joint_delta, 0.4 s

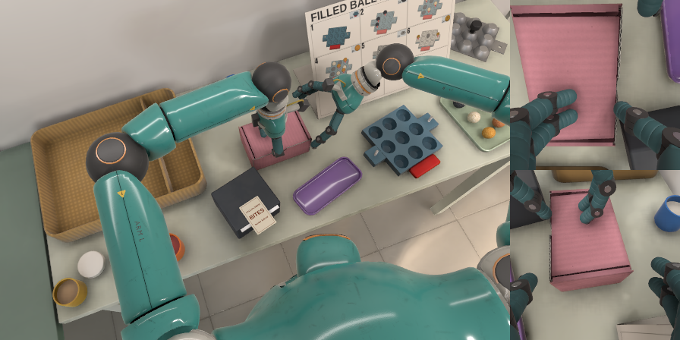R joints 76 62 -65 95 -64 52 -147, 509 -87 88, 6 69 -72, 100 2 9, 118, tips 0 -70 146, 12 66 147, -12 65 147. L joints 101 36 -80 90 -86 83 -102, 471 14 84, 2 0 -100, -100 -8 -2, 37, tips 0 28 145, 12 -27 147, -12 -26 146. Torso joints 471. Base. Camera 61 112 885, 40 -5 -92, -22 -97 -4

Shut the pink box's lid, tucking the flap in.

R502514509504511513495498t500502500i500501500m500500500 L498498499498502501498501t500500500i500502500m500497500 B500500500
